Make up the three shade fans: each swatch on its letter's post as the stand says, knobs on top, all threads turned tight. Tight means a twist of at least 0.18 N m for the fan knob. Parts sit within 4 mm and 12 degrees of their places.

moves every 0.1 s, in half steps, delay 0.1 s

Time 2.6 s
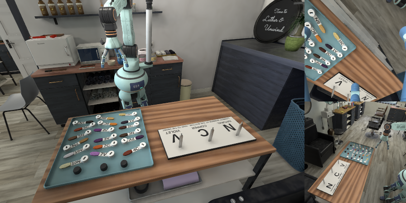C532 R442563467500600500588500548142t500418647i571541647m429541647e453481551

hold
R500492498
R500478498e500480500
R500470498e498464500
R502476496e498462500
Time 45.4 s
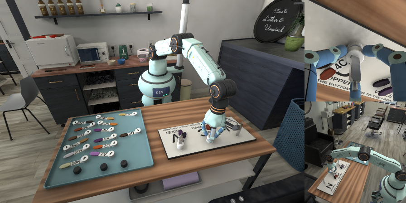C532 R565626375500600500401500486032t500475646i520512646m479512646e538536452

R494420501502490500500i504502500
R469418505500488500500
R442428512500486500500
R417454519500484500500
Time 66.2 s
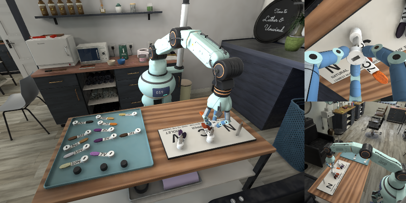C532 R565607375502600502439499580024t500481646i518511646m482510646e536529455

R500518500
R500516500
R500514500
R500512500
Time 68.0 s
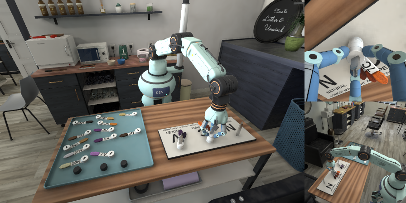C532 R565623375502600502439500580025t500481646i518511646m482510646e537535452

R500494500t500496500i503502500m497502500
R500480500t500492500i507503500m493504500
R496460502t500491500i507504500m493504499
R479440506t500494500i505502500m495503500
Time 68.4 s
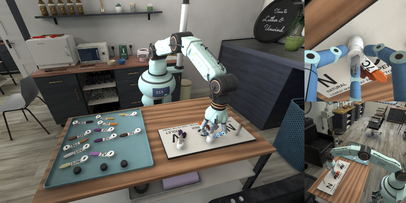C532 R565621375502600502439500580033t500476646i521513646m479513647e537534453

R459434510m498501500
R430456519500502500500
R405484526
R392504529500502500500
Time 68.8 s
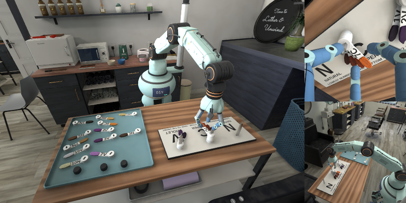C532 R556609377502600502440500580044t500470646i526515646m474515647e532522456

R392512529
R395514527500504502500
R395514527
R392516529
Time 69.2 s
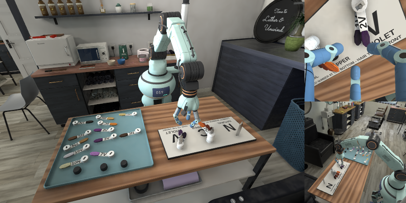C532 R533611384502600501441500581044t500470646i526515646m474515647e520511461

R394516529502502500500
R392516529502504502500
R395514527
R395514527500502502500
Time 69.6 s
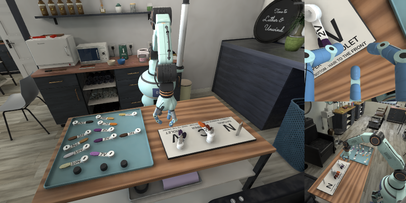C532 R510614390502600501443500582044t500470646i526515646m474515647e510507463

R396514527
R392516529500502502500
R394516529500502502500
R395514527500502502500
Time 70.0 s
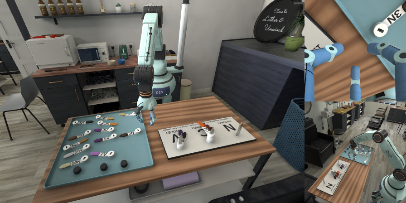C532 R487618396501600501444500583044t500470646i526515646m474515647e499505466

R395514527500504500500
R395516527
R392516529500502502500
R392516529
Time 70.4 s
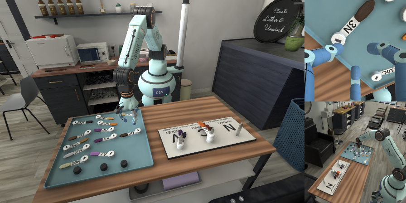C532 R464621403502600501446500584044t500470646i526515646m474515647e488506467

R395514527500502502500
R395514527500504502500
R394516529
R396514527500502502500
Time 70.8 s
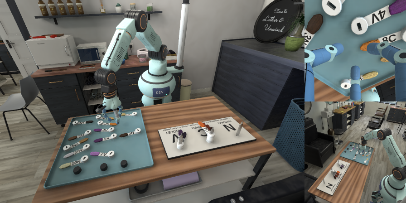C532 R440624409501600501448500585044t500470646i526515646m474515647e476510469

R405514524500502502500
R423512520
R446508514
R473504507
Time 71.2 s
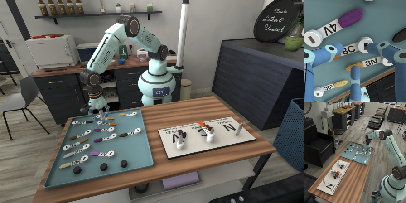C532 R420627415501600501449500586044t500470646i526515646m474515647e465515470

R494500501
R500500500
hold
R500502500
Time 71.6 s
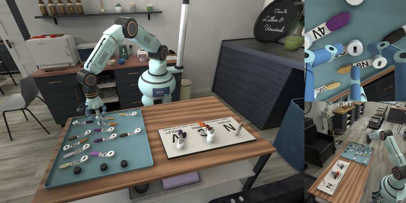C532 R416628416500600501449500586044t500470646i526515646m474515647e463516471

R502512500
R504522502
R502526500
R500524500
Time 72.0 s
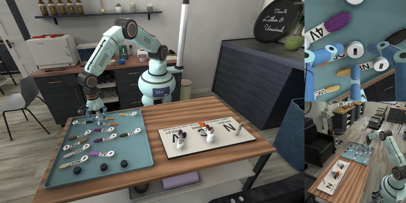C532 R417631416500600501449500586044t500470646i526515646m474515647e462517470

R500518500
R500512500
R500506500
hold
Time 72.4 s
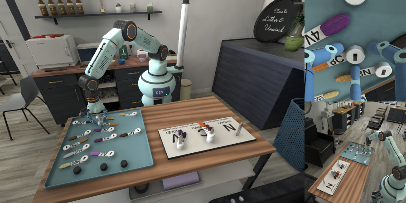C532 R417634416500600501449500586044t500470646i526515646m474515647e462520469

hold
Rt500504500i497498500m504497500
hold
Ri497498501m504497500
Rt500504501i497498501m505497500
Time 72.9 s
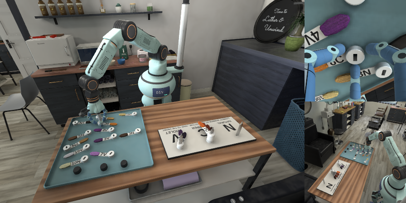C532 R417634416500600501449500586038t500473646i524514646m477513647e462520469

Rt500504500i496498500m505498500
Rt500505500i495497500m505498500
Rt500505500i495497500m505497500
Rt500505500i495498500m505497500
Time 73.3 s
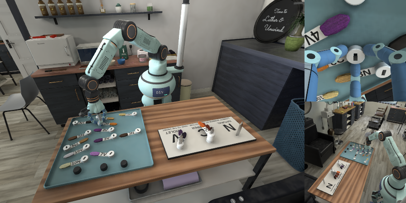C532 R417634416500600501449500586029t500478647i520511647m482511647e462520469

Rt500505498i493496497m507496497
Rt500513493i483490490m517490489
Rt500521488i473484482m527484481
Rt500523487i472484480m528484480
R500496500t500522488i472484481m527484481
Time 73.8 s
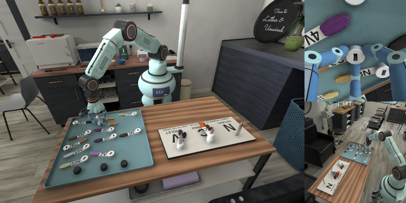C532 R417634416500600501449500586024t500480646i518510646m484510646e462520469

R500478500
R502460498
R519450494500492500500
R541446490500482500500
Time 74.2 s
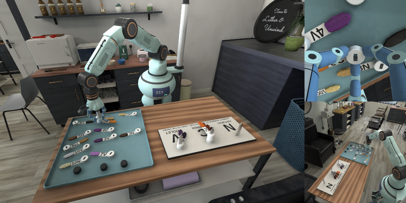C532 R417629416500600500448500585024t500480646i518510646m484510646e463517470

R568456481500468500500
R591468476500458500500
R605478473500452500500
R607482473500452498500
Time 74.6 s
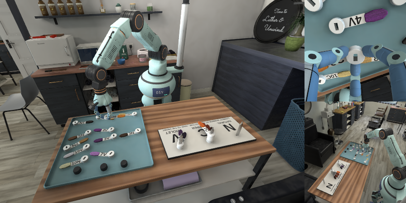C532 R434620411499600500428500569024t500480646i518510646m484510646e472509471

R607484473500454498500
R608484471500452498500
R608484471500452500500
R605484473500454500500
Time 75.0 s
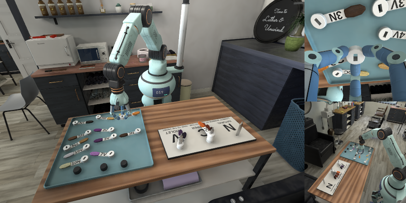C532 R457616405500600500408500539024t500480646i518510646m484510646e484504470

R605484473500454498500
R604484473500454498500
R605484473500454498500
R608484471500452500500
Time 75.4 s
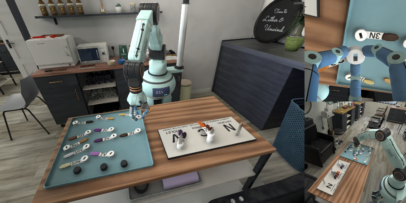C532 R480613399500600500400500505024t500480646i518510646m484510646e495502469

R606484471500452500500
R604484473500454498500
R606484471500454498500
R606486471500452498500
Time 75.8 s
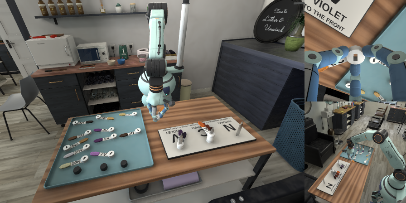C532 R503609392500600500405500469024t500480646i518510646m484510646e506502467

R605486473500452498500
R605484473500454500500
R607484473500454500500
R608484471500452498500
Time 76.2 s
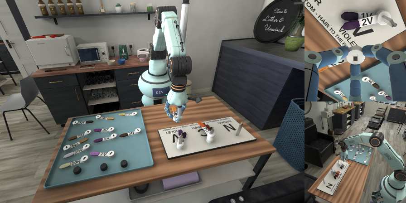C532 R527606386499600501422500437024t500480646i518510646m484510646e517506464

R604484471500454498500
R606484471498454498500
R604486473498454498500
R599486475500456500500
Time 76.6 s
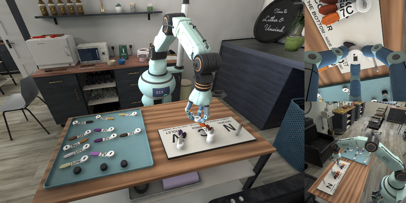C532 R550602379500600500449500414024t500480646i518510646m484510646e527514461

R575490480500466500500
R554492486500476498500
R527496493500488498500
hold
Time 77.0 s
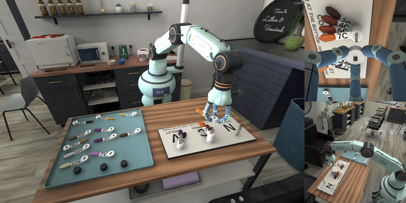C532 R565600375500600501470501405024t500480646i518510646m484510646e536525457

R500500500498500500500
hold
hold
R498516498
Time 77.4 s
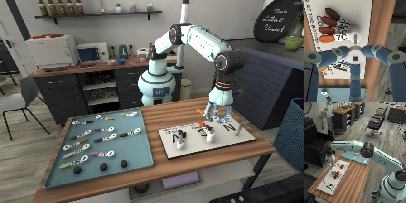C532 R565600375500600500471500404024t500480646i518510646m484510646e536525457

R496530498
R496536500
R500532500
R500526500
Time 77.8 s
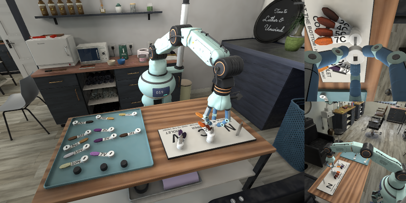C532 R565606375500600500471500404024t500480646i518510646m484510646e536527456

R500520500
R500516500
R500514500
R500512500
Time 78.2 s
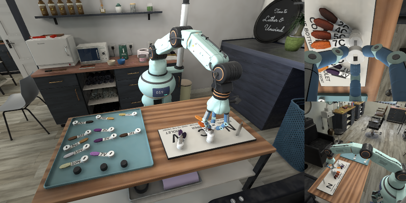C532 R565610375500600500471500404024t500480646i518510646m484510646e537528455

R500512500
R500514500i473483481m527485482
R500518500
R500526500
